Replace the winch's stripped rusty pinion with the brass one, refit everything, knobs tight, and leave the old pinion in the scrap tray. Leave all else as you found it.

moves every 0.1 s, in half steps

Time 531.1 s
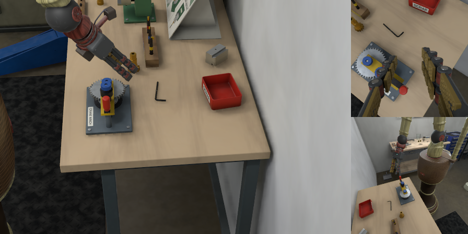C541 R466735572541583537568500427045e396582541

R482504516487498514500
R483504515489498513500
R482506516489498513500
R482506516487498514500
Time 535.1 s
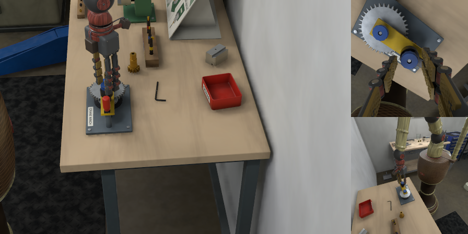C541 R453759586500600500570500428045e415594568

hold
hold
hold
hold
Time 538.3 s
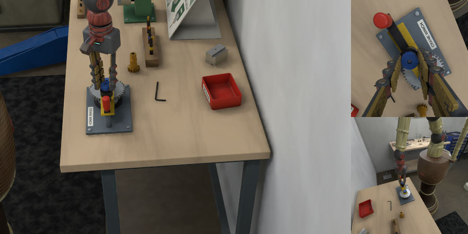C541 R453759586501600500404501528029e415594568

R496494495501386502500
R496494495499386502500
R496494495499386502500
R496494495501386502500
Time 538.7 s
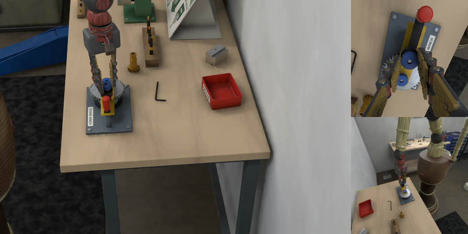C541 R453759586501600500413501450029e415594567

R498494494501386502500
R498494494498386501500
R498494494498386501500
R498494494500384500500
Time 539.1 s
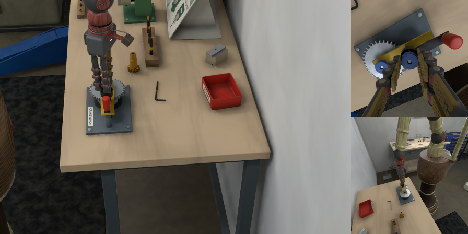C541 R453759586500600500477501403029e414594567

R498494494500392500513
R498496494498426501500
R498496494498464501500
hold
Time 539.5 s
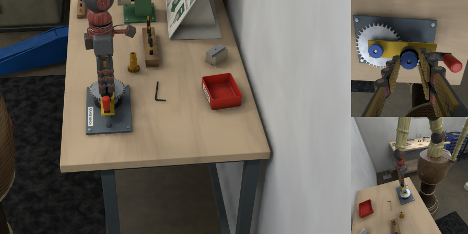C541 R453759586500600500521500402036e414594567

R499496496500498500500
hold
hold
hold
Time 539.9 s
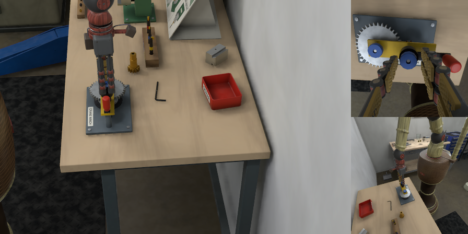C541 R453759586500600500522500402042e414594567

hold
hold
R498496499500546500500
R498496499500592500500
R499498498500616500500
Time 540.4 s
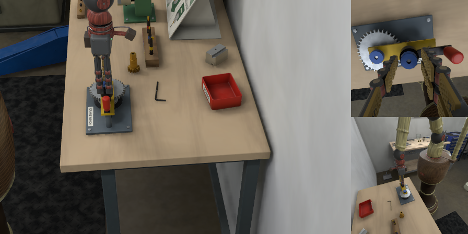C541 R453759586500600500491500400042e414594567

R499498496500616500500
R499496498499616498500
R499496498499616498500
R498496499500616500500
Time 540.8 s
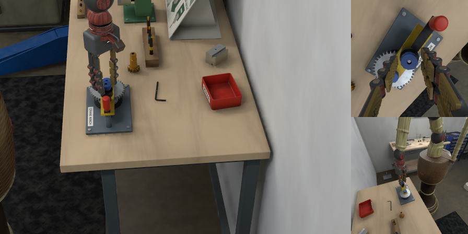C541 R453759586501600500421500439042e414594567

R497498497500618500500
R499498496500618500500
R499498496500616500500
R499496498500616500500
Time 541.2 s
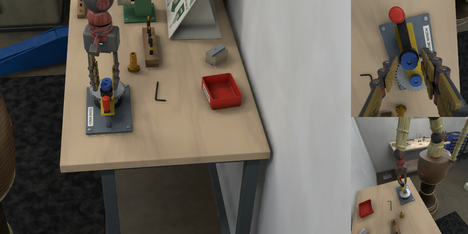C541 R453759586500600500402500518042e414594567

R499496498500616500500
R499496498500616500500
R499496498500616500500
R498498499500616500500
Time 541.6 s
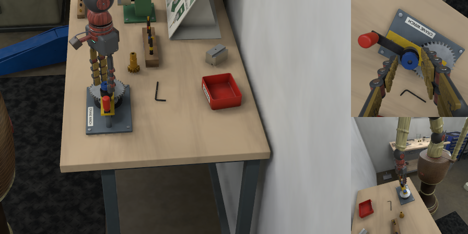C541 R453759586500600500447500585042e414594567

R498498499500616500500
R497496497500616500500
R499496496500616500500
R499498496500618500500
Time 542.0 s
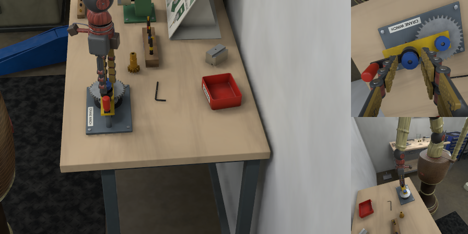C541 R453759586500600500526500597042e413594567

R499498498498618501500
R498496499498616501500
R498496499500616500500
R499498498499616498500
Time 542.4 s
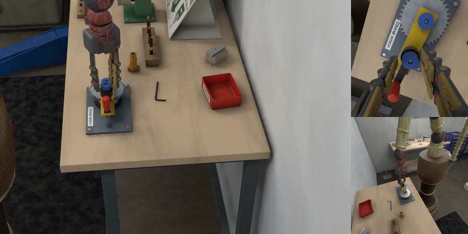C541 R453759586500600500589500546042e413594567

R499496498499616498500
R499496498499616498500
R499496496500616500500
R499498496500616500500
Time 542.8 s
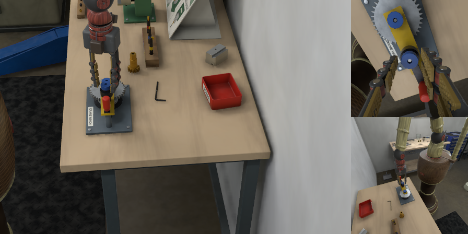C541 R453759586500600500594500465042e413595567

R499498498500610500480
R498498499499576498500
R498496499499536498500
R498496499500510500500
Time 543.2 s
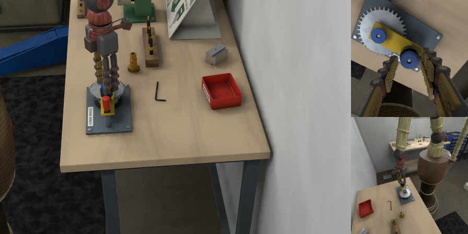C541 R453759586500600500562499421042e413595567

hold
hold
hold
hold
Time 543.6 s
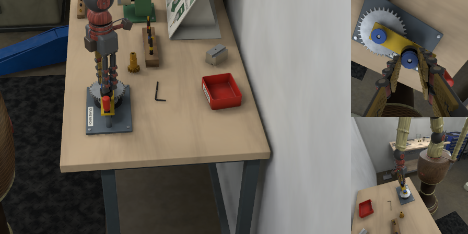C541 R453759586500600500561500421030e413595567

hold
R499498496502454499500
R499496496502408499490
R499496496500386500500
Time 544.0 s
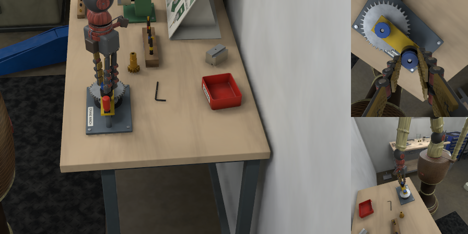C541 R453759586500600500582500443029e413595567

R499496498500384500500
R499496498500382500500
R499496498502382501500
R498498499502384501500
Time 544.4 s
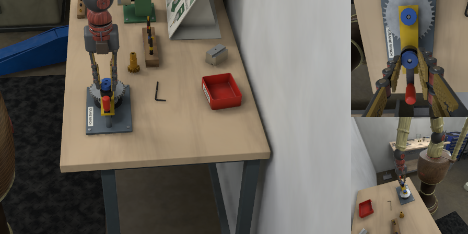C541 R453759586500600500598500522029e413595567

R498496499501384502500
R498496499500382500500
R498496499500382500500
R496496499501384502500
